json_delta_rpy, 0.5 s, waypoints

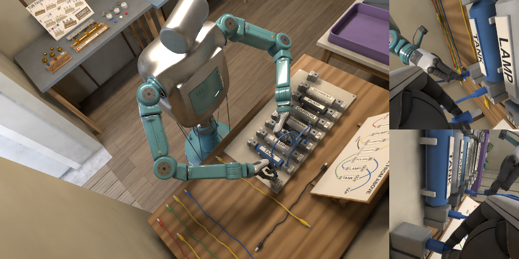R 596 -85 99, 77 13 -62, -16 99 2, 0, tips 12 38 123, 16 56 126, 6 45 63. L 561 81 144, 89 -15 -43, 17 99 1, 3, tips 16 -33 124, 16 -58 126, 7 -45 63. Base. Camera 687 -397 1147, -45 21 -87, 69 69 -20

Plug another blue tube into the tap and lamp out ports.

{"right": {"position": {"x": -1.6, "y": -1.9, "z": -6.1}, "rotation": {"roll": -0.5, "pitch": 0.9, "yaw": 0.0}, "grip": 0.13, "thumb": {"thumb_x": 2.9, "thumb_y": -13.1, "thumb_z": 1.0}, "index": {"index_x": -1.0, "index_y": 12.3, "index_z": -0.8}, "middle": {"middle_x": 0.0, "middle_y": -1.0, "middle_z": 9.4}}, "left": {"position": {"x": 7.8, "y": 0.4, "z": -5.3}, "rotation": {"roll": 0.0, "pitch": 0.1, "yaw": 0.0}, "grip": 0.00, "thumb": {"thumb_x": 1.6, "thumb_y": -17.0, "thumb_z": -5.9}, "index": {"index_x": 3.0, "index_y": 17.4, "index_z": -6.5}, "middle": {"middle_x": 0.0, "middle_y": 0.0, "middle_z": -0.1}}}
